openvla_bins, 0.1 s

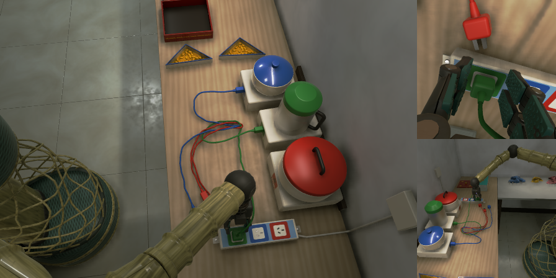R 92 283 991, 3 67 74, 99 -10 6, 48. Camera 1092, 1 -43 -90

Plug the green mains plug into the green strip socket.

128 122 124 128 128 128 109
